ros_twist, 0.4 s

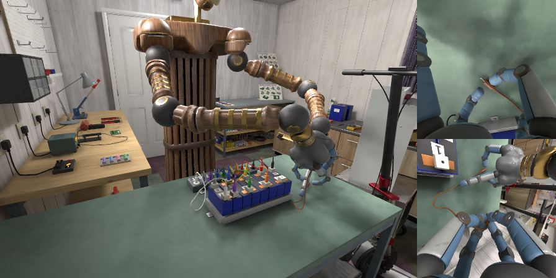R 785 152 199, -7 70 -71, 66 57 50, 7, tips 0 -13 179, 15 0 180, 0 14 179, -12 0 179. L 643 315 13, 0 0 -100, 89 46 0, 24, tips 0 22 163, 146 0 157, 0 -22 163, -145 0 159. Base. Camera 1189 -501 529, -84 42 -33, 45 90 1

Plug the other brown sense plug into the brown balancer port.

right_twist: {linear: {x: 0.000, y: 0.000, z: 0.000}, angular: {x: 0.00, y: 0.00, z: 0.00}}
right_gripper: {position: 0.000}
right_thumb: {thumb_x: 0.000, thumb_y: 0.000, thumb_z: 0.000}
right_index: {index_x: 0.000, index_y: 0.000, index_z: 0.000}
right_middle: {middle_x: 0.000, middle_y: 0.000, middle_z: 0.000}
right_ring: {ring_x: 0.000, ring_y: 0.000, ring_z: 0.000}
left_twist: {linear: {x: -0.001, y: 0.000, z: -0.033}, angular: {x: 0.00, y: 0.00, z: 0.00}}
left_gripper: {position: 0.024}
left_thumb: {thumb_x: 0.000, thumb_y: 0.000, thumb_z: 0.000}
left_index: {index_x: 0.000, index_y: 0.000, index_z: 0.000}
left_middle: {middle_x: 0.000, middle_y: 0.000, middle_z: 0.000}
left_ring: {ring_x: 0.000, ring_y: 0.000, ring_z: 0.000}
cmd_vel: {linear: {x: 0.000, y: 0.000}, angular: {z: 0.000}}
